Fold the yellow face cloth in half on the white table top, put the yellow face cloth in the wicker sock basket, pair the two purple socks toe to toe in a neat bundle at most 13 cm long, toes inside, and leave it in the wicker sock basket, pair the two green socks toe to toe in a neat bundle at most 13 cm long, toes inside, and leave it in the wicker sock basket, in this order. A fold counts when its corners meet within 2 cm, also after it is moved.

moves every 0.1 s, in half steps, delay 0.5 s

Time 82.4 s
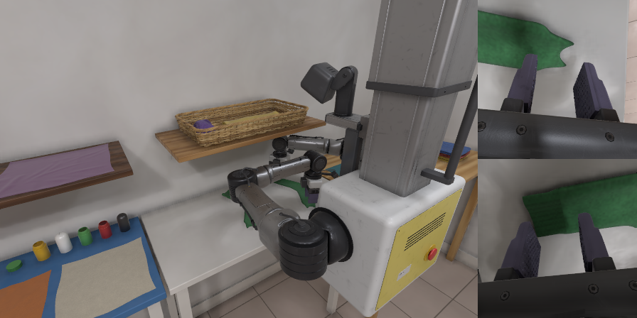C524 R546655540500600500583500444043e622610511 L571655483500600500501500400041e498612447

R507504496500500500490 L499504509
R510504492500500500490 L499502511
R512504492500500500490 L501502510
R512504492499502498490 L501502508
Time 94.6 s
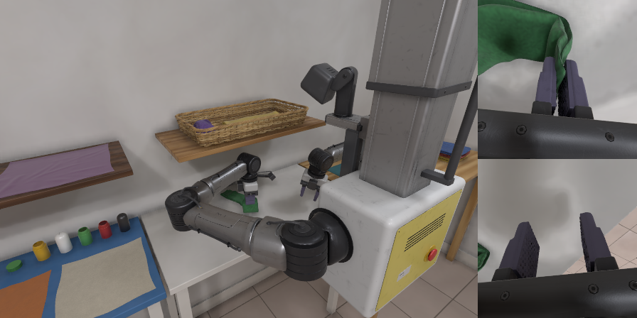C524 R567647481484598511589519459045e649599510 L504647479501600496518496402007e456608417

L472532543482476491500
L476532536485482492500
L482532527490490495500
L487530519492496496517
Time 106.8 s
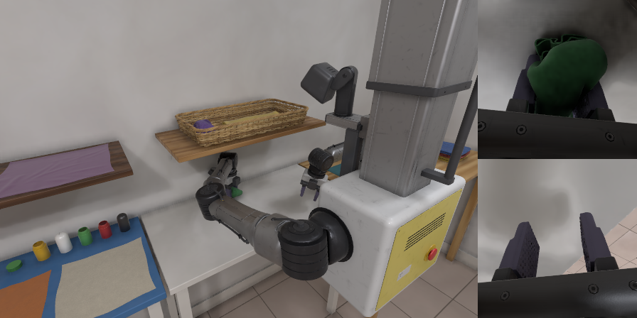C524 R567647481484598511589519459045e649599510 L483662513500600500559500581031e472616432

L502498499
L501484497501500502500
L503468495503500503500
L504454492505500503500
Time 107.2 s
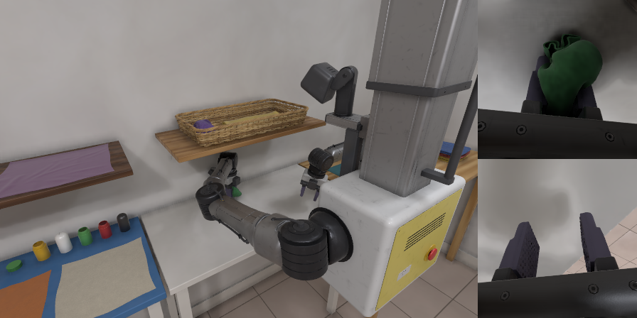C524 R567647481484598511589519459045e649599510 L483661513500600500559500581017e472616432

L505448490508500504500
L511450482508502504500
L519460468508506506500
L528470452511510507500e457490462
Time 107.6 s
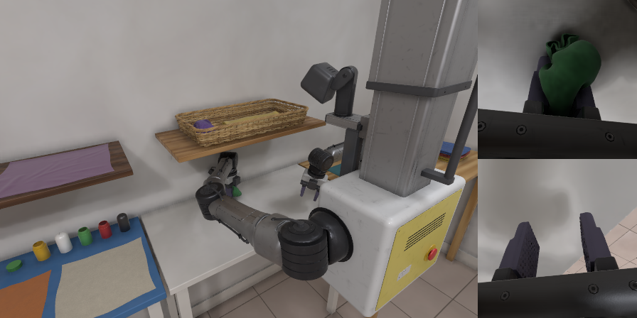C524 R567647481484598511589519459045e649599510 L483659513499600501559500581017e471614432

L533480440511512507500e456494458
L530488445508510506500
L525494460506508504500
L514498478
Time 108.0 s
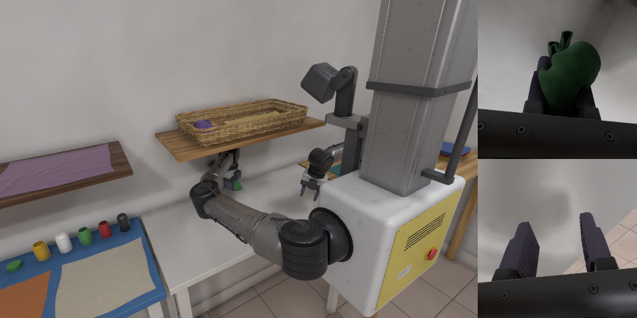C524 R567647481484598511589519459045e649599510 L485649510496600506560497580017e466611427

hold
hold
hold
hold
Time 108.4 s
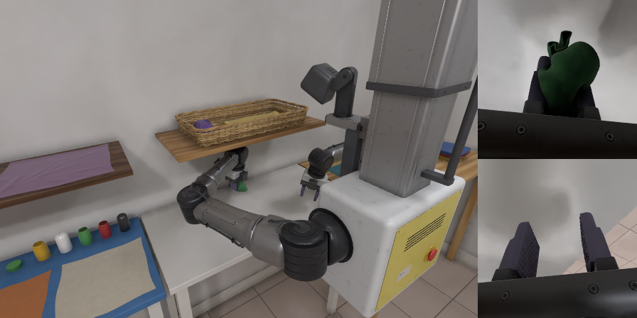C524 R567647480484598511589519459045e649599510 L492645499492599514566495575017e458610420

hold
hold
L501498497
L508496478503504501500
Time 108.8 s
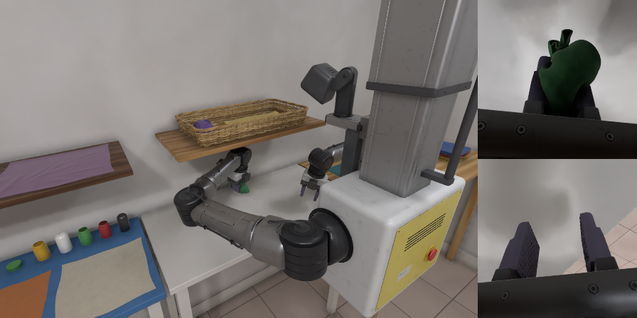C524 R567647481484598511589519459045e649599510 L493645497491599515567495574017e458611419

L516494454503506503500
L526494426504506505500
L532492407504508505500
L536490399506508504500e466498450
L537490397506508504500e469492453
L537490397504508505500
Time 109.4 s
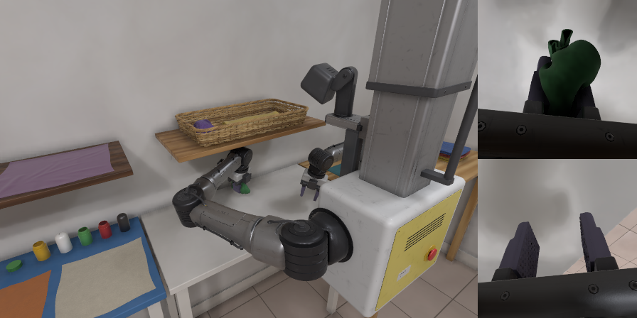C524 R567647481484598511589519459045e649599510 L494644492490598516568495573017e456611417

L536488399504510505500
L534480406504510507500e482484472
L531470416506510506500e487454479
L527454430507510508500e490438489
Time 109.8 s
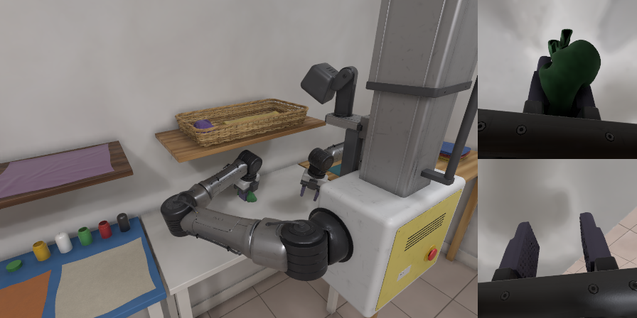C524 R567647481484598511589519459045e649599510 L502642472488597521572494569017e449610407

L521438444508512510500e498420494
L516420461508512512500e503408497
L512404473510512511500e509394490
L509394484510512511500e511390484
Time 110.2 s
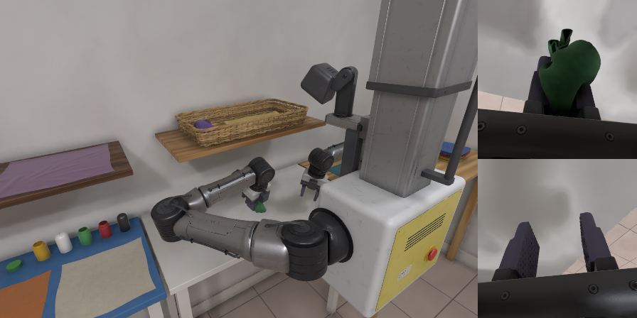C524 R568647481484598511589519459045e649599510 L509638452485595527577495563017e445606401

L507392489511512513500e514398478
L504390492513508513500e518396466
L503388495514506510500e519408462
L501386496513504508500e519424464
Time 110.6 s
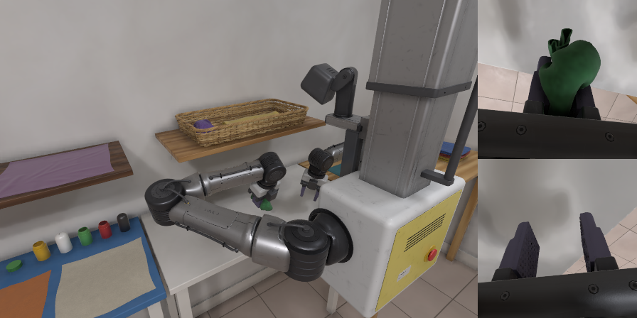C524 R567647481484598511589519459045e649599510 L512622443480592535583497556016e445587399

L499388498511502509500e521424457
L500388500513502508500e523428456
L500390500513500508500e523440463
L497388499513500508500e528440457
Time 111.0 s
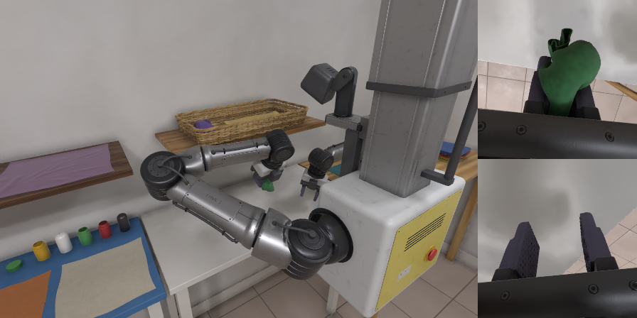C524 R567647481484598511589519459045e649599510 L513598441474586544586500551016e449566393

L498390501513500508500e528444459
L497392503513500506500e529448461
L494400508511500507500e528454465
L486414522e523468482
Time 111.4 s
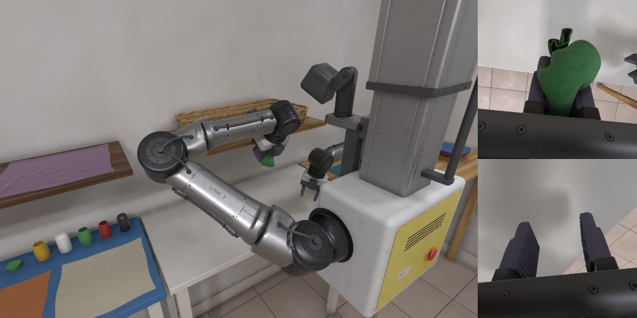C524 R567647481484598511589519459045e649599510 L513574440470580552586500550016e454551384

L477434537
L466458556500502500500
L458476569497502497500
L450492582492500494500
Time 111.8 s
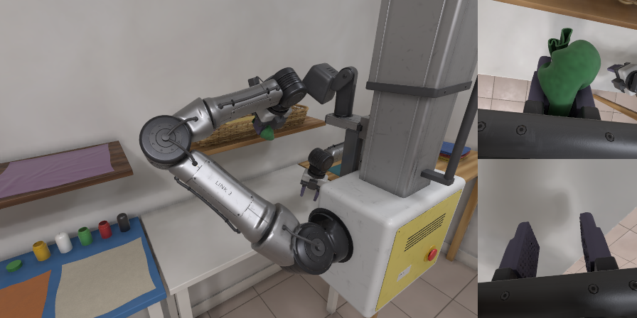C524 R567647481484598511589519459045e649599510 L513551441466574558586500551016e460540376

L446500590490500495500e503514547
L443506593490500495500e506512549
L443506593489500493500e512512553
L443506593489500493500
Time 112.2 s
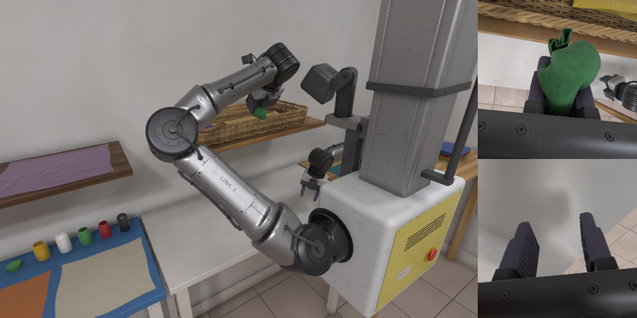C524 R567647481484598511589519459045e649599510 L506541452467574558587500550016e462539379

L444506591489500493500
L448514585487500494500
L455524574485502492500
L467542558479502488500
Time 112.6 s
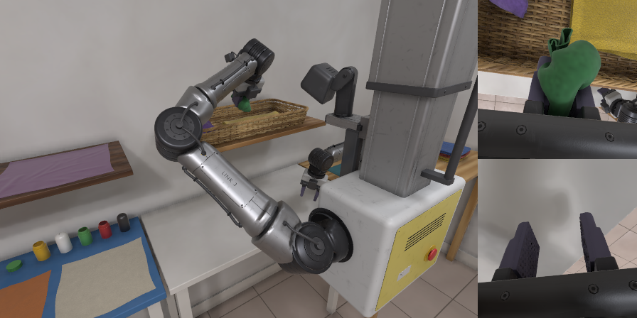C524 R567647481484598511589519459045e649599510 L494541471470581551586500550016e463542390

L477558539476500485500e515522545
L487574523471500484500e506528538
L492580513471500484500e501534534
L496572508477500487500e496534525
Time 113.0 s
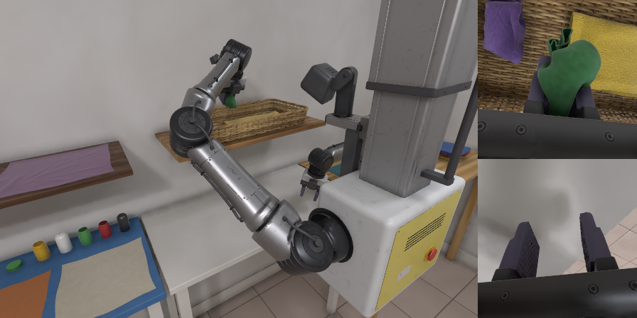C524 R567647481484598511589519459045e649599510 L483544489475587543587500550016e468545404

L499558503484500491500e492526515
L500546500489502493500
L500538500492502496500
L500522500
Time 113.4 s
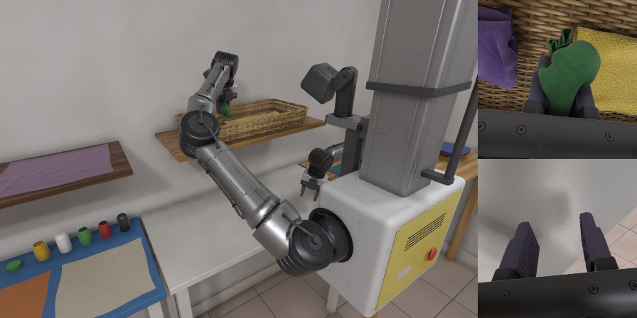C524 R567647481484598511589519459045e649599510 L479559495486596525586500550016e470551412

hold
L500500500
hold
L502500499499500498540
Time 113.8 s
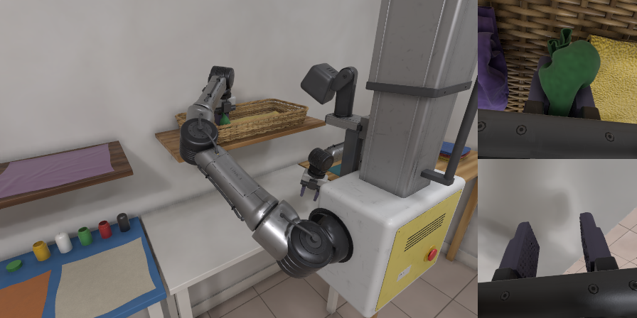C524 R567647481484598511589519459045e649599510 L479569495491598516587500550016e468556415

L500500500499500498540
L501500502500500500540
L501500502501500502540
L500500500500500500540
L500500500500500500540
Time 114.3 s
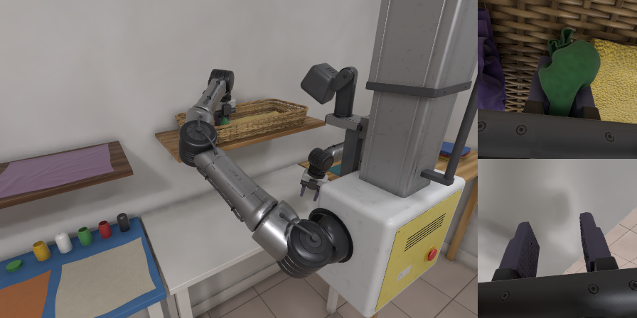C524 R567647481484598511589519459045e649599510 L479570495491598515587500550016e468557415

L500500500500500500540
L500500500500500500540
L500500500500500500540
L500500500500500500534
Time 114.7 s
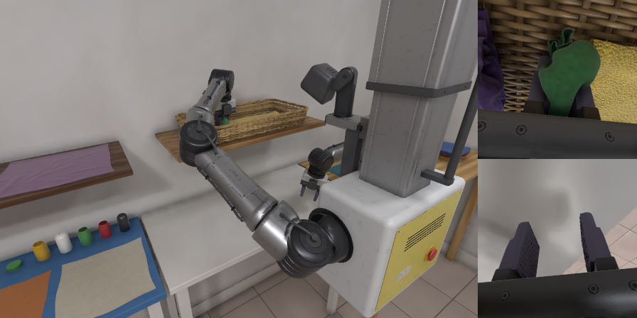C524 R567647481484598511589519459045e649599510 L479570495491598515586500550016e468557415

hold
hold
hold
hold
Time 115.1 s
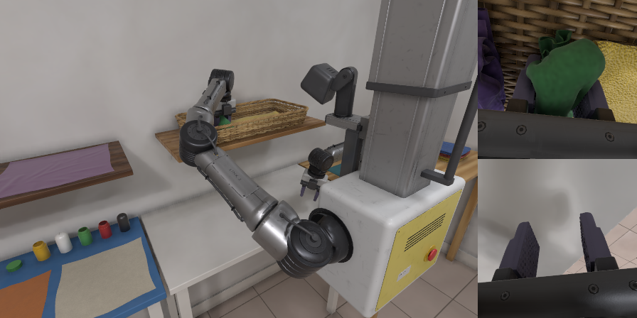C524 R567647481484598511589519459045e649599510 L479570495491598515586500550045e468557415

L500496500
L503476495503500501500
L506450492505500503500
L508422487505500503500e527458491
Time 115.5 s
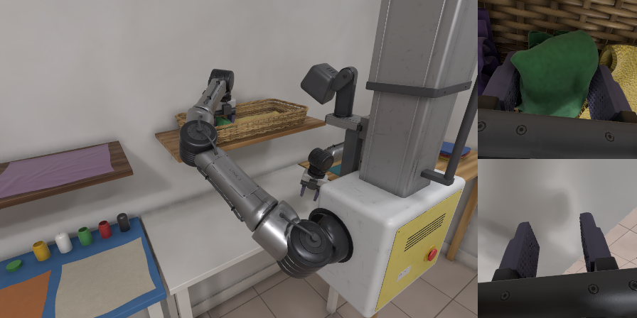C524 R567647481484598511589519459045e649599510 L479570495491598515586500550070e468557415

L510404480505500503505e537438483
L518404465504500501500e534432470
L527418449501500497513e524438458
L536432431497502492500e515442444
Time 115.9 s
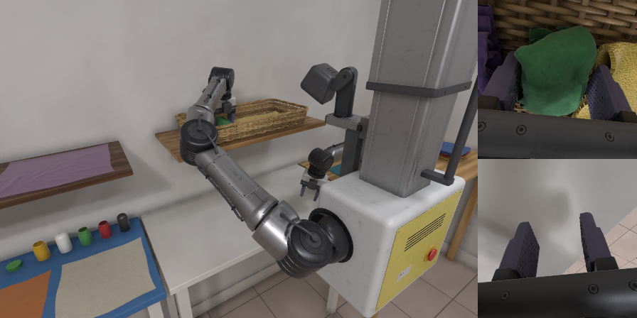C524 R567647481484598511589519459045e649599510 L480565495490598517586500550070e469555414

L542442418494502487512e509444434
L544446411491500486500e505454435
L544450411492500488505e508458436
L538458426492502490500e506468449
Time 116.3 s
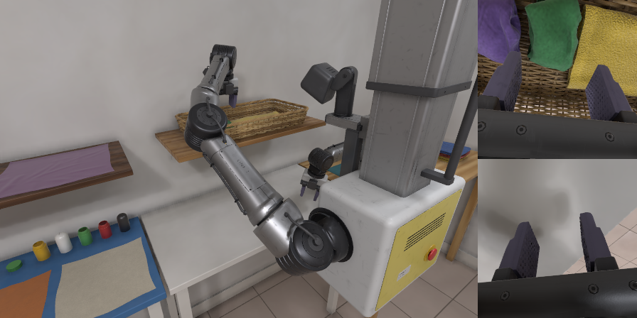C524 R567647481484598511589519459045e649599510 L484546487490598519586499550077e476542409

L528468444495500491500e503482465
L514484472496500495500e501492485
L506496492
hold
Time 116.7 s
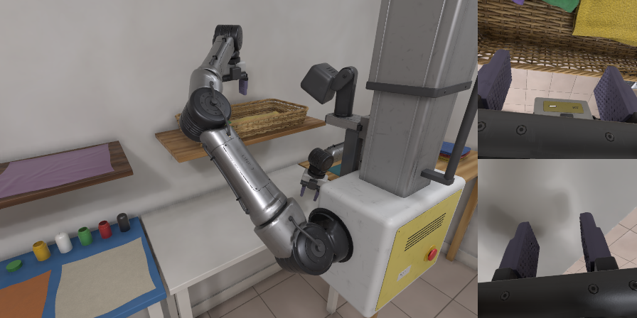C524 R567647481484598511589519459045e649599510 L493534469499599515587494550094e478531395

L500500500
hold
hold
hold
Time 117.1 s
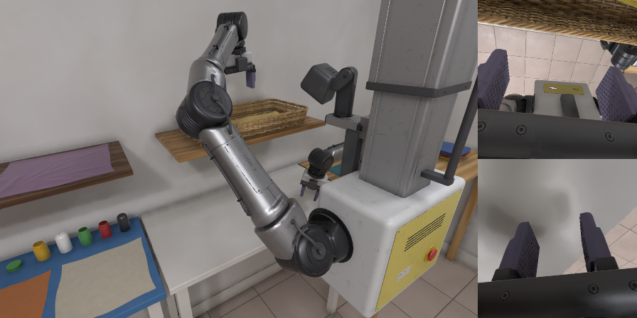C524 R567647481484598511589519459045e649599510 L496530462503599512586492550094e478528390

hold
hold
hold
hold
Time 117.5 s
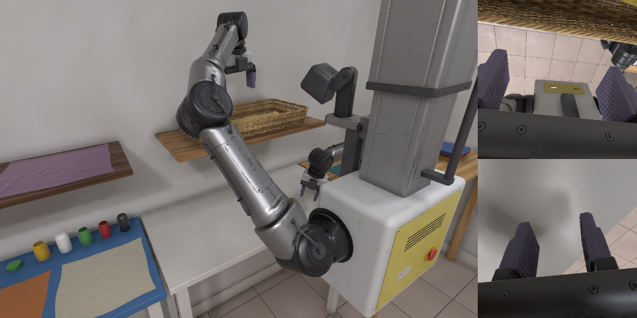C524 R567647481484598511589519459045e649599510 L496530462503599512586492550094e478529390

hold
hold
hold
hold
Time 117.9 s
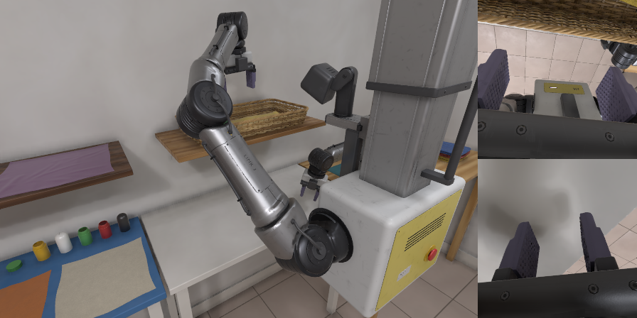C524 R567647481484598511589519459045e649599510 L496530462503599512586492550094e478529390

done
